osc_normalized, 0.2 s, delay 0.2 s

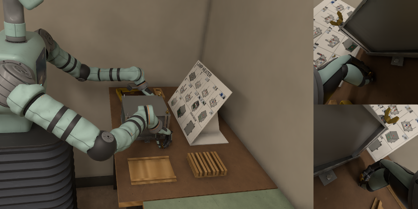R 559 -71 13, -1 0 -100, 97 23 -1, 6, tips 13 30 104, 20 48 105, 5 47 105. L 563 268 13, -1 0 -100, -84 54 1, 5, tips 13 -30 104, 20 -47 106, 6 -48 106. Base. Camera 287 -994 708, 22 86 -46, 98 -20 8

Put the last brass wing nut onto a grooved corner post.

[-0.002, -0.005, 0.208, 0.000, 0.000, 0.000, 1.00, 0.000, 0.000, 0.000, 0.000, 0.000, 0.000, 0.000, 0.000, 0.000, 0.001, 0.003, 0.213, 0.000, 0.000, 0.000, 1.00, 0.000, 0.000, 0.000, 0.000, 0.000, 0.000, 0.000, 0.000, 0.000, 0.000, 0.000, 0.000]
